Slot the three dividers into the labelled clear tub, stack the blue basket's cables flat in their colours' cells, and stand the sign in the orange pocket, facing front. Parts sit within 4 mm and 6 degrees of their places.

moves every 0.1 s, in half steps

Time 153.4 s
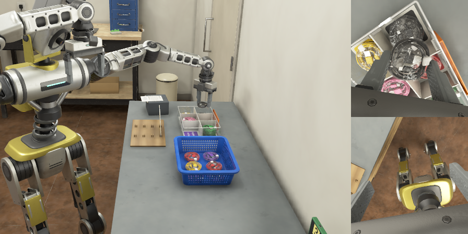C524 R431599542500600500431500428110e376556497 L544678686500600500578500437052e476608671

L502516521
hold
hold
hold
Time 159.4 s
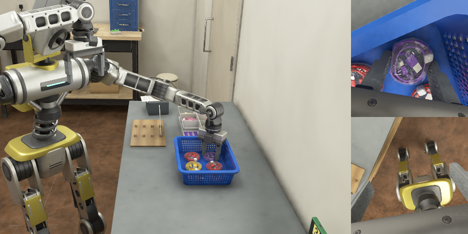C524 R431599542500600500431500428110e376556497 L547700591500600500584500446052e491642636

L500474503
L500444503
L500414500
L496404505
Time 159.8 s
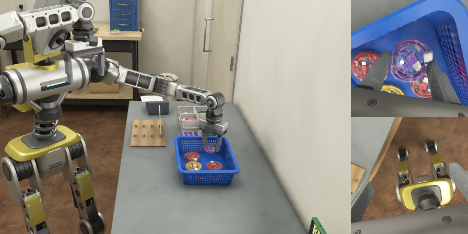C524 R431599542500600500431500428110e376556497 L547686592500600500584500446052e492638638

L490420527500502500500
L481448556500504500500
L473476580500504500500
L467494592500506500500
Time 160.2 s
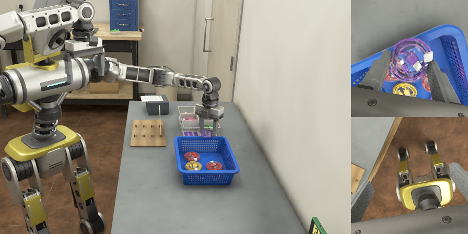C524 R432599542500600500431500427110e376556497 L543677602501600500583499444052e489631650

L465502598499506502500
L465502598499506502500
L466500597502506501500
L463502597502506501500
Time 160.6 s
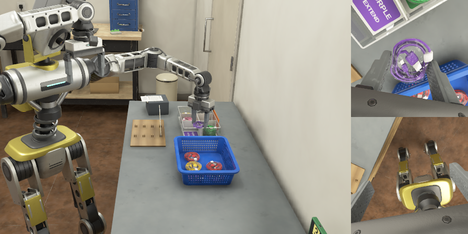C524 R431599542500600500431500428110e376556497 L535677626500600500580500440052e479613668

L466502597500506500500e452398534
L468502593500506500500
L476512569
L485520541
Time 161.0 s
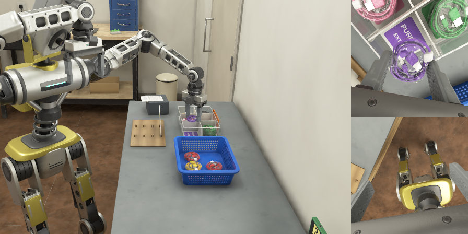C524 R431599542500600500431500428110e376556497 L529679643500600500578500437052e470596674

L493516517
hold
hold
hold
L500524500499502502500
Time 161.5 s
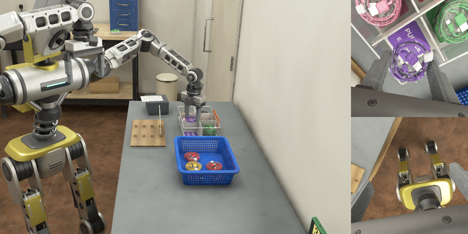C524 R431599542500600500431500428110e376556497 L528680645500600500578500437052e470595674

L498550499
L498568499
L500570500
L500556500
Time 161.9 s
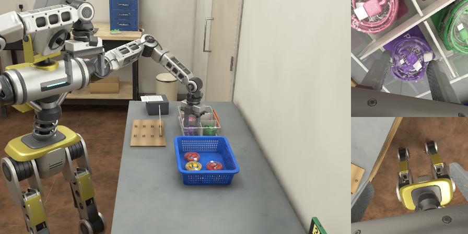C524 R431599542500600500431500428110e376556497 L528694645499600500577500437052e473601673

L500538500501500498513
L500520500
hold
hold
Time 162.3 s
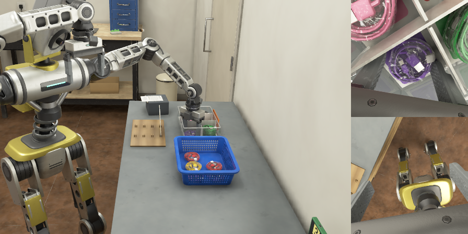C524 R431599542500600500431500428110e376556497 L528699645500600500577500437065e475604672

hold
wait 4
L500476500
L500450500
L501426498
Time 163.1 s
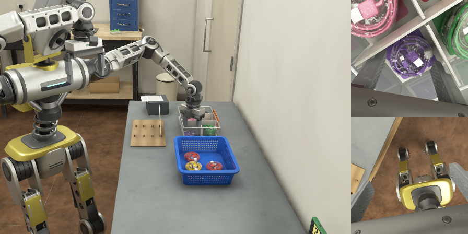C524 R432599542500600500431500428110e376556497 L528694645500600500577500437065e473601673

L501416496
L501422478
L499440454499500502512
L499468427
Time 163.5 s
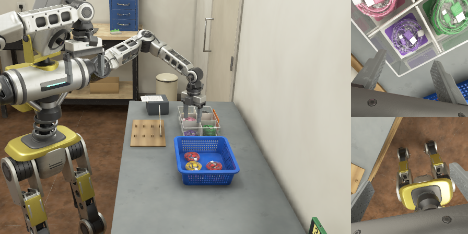C524 R431599542500600500431500428110e376556497 L528677640500600500577500437065e470595673

L499492407
L499504397
L499504397
L497504396
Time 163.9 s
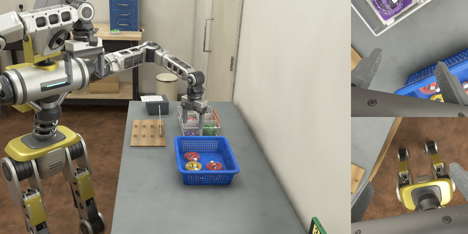C524 R431599542500600500431500428110e376556497 L527677618499600500577500437077e478610669

L498504394e540612445
L498504394e541598428
L499504400e537574423
L500508423
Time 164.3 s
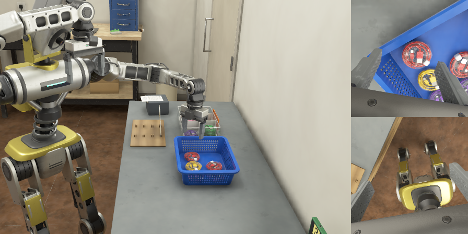C524 R432599542500600500431500428110e376556497 L527677596499600500578500437077e486631655

L500512450
L499508477
hold
L500500500
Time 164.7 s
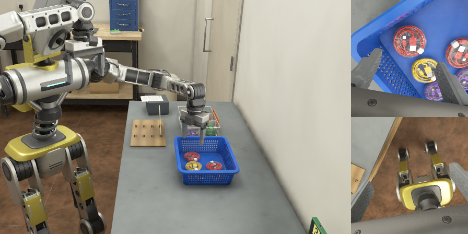C524 R431599542500600500431500428110e376556497 L527679589500600500578500437077e488635649

hold
L500506500
L500530500
L500556500
L499570502
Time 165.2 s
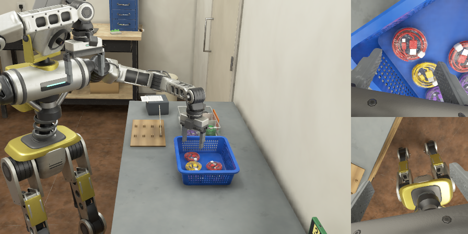C524 R431599542500600500431500428110e376556497 L527685589500600500577500437077e488636649

L500572503501500498500
L502564501
L500550500
L500528500
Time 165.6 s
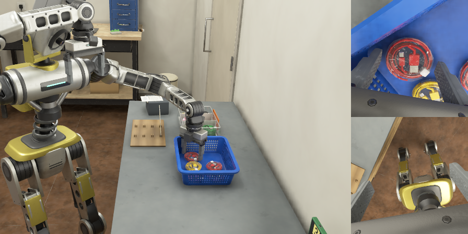C524 R431599542500600500431500428110e376556497 L527699589500600500577500437077e486640649

hold
hold
L500502500500500500475
hold
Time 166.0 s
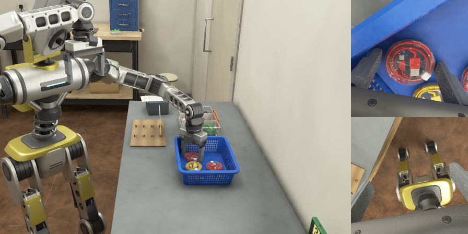C524 R431599542500600500431500428110e376556497 L527700589500600500577500437069e486641649

L500502500
hold
hold
hold
L500472500
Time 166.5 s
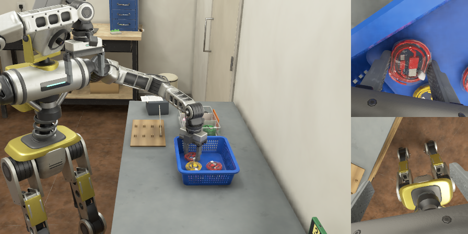C524 R431599542500600500431500428110e376556497 L527699589500600500577500437052e486641649

L500442500
L502414501
L502404507
L509420532
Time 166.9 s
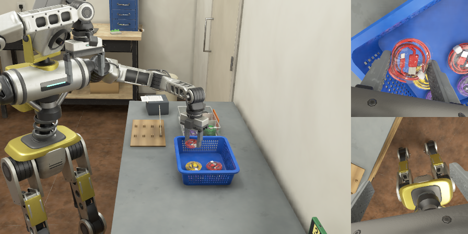C524 R431599542500600500431500428110e376556497 L527681591501600500577499437052e488635650

L513448559
L520476584
L525494598
L528502603
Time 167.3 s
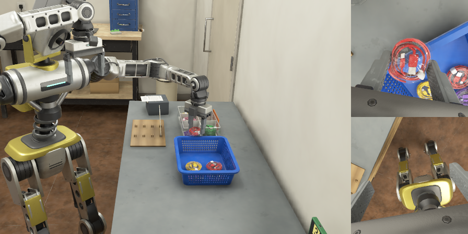C524 R431599542500600500431500427110e376556497 L532677610500600500577500437052e484625661

L527502605
L526502603
L526500603
L526500603
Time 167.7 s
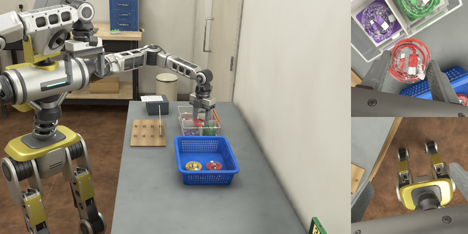C524 R431599542500600500431500428110e376556497 L538677632500600500577500437052e478611669

L526502603
L526502603
L526502603502500501500
L526502603
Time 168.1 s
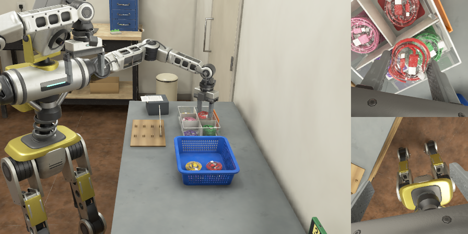C524 R431599542500600500431500428110e376556497 L544677655500600500577500437052e476605671

L523504597
L518512570500500500500
L511522543
L506516519
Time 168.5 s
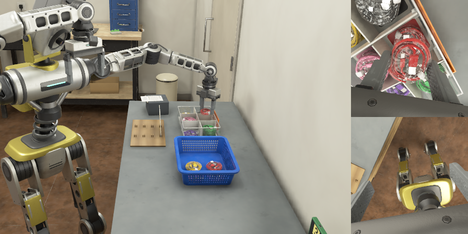C524 R432599542500600500431500428110e376556497 L547680668499600500577500437052e477609670

hold
hold
hold
L498520499
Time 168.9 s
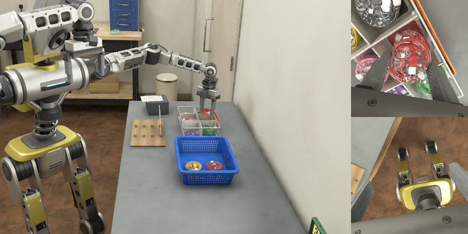C524 R431599542500600500431500428110e376556497 L548681668500600500577500437052e477609670

L498540499
L498554499
L500556500
L500546500
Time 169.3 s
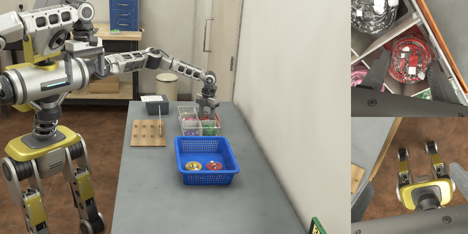C524 R432599542500600500431500428110e376556497 L547692668499600500577500437052e479614669

L500532500500500500513
L500516500
L500506500
hold
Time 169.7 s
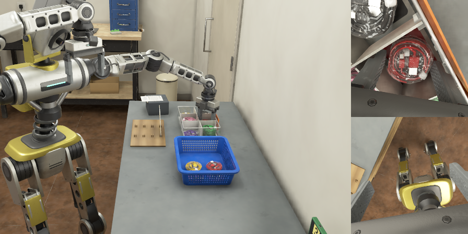C524 R431599542500600500431500428110e376556497 L547695668500600500577500437065e479617668

hold
hold
L500482500
L500462500
L500442500
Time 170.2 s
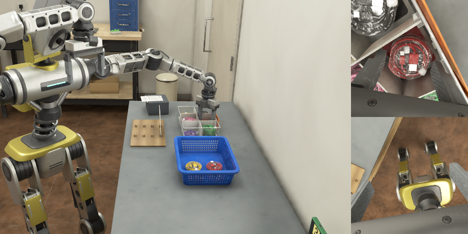C524 R432599542500600500431500428110e376556497 L547691668500600500577500437065e479614669

L501432496
L501432478
L501442458500500500512
L501468431
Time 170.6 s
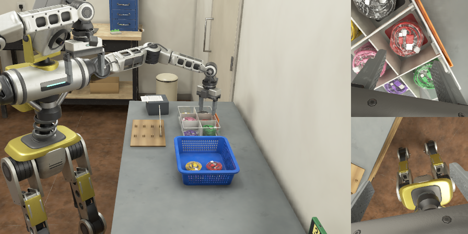C524 R431599542500600500431500428110e376556497 L547677664500600500577500437076e477608670

L502490410
L504502401
L504504401
L502504400
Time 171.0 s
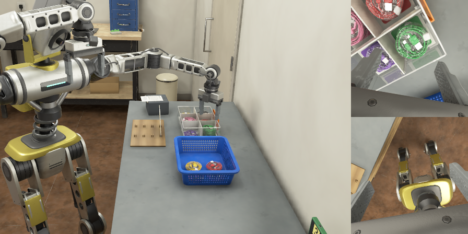C524 R432599542500600500431500428110e376556497 L548676646500600500577500437077e480616667

L502502400
L504502401
L504502401
L502502400
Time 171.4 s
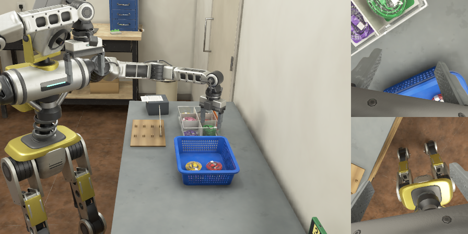C524 R431599542500600500431500428110e376556497 L548677621500600500577500437077e486628657

L502502400
L504504401
L504504401
L502502400
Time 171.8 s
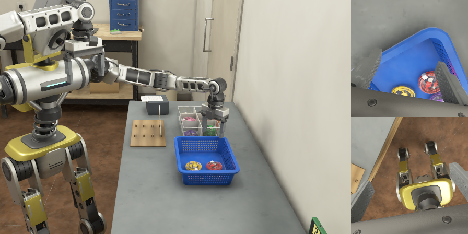C524 R431599542500600500431500428110e376556497 L549677599500600500577501437077e492634642

L501502401
L502502402
L504502406
L502506427500500497500
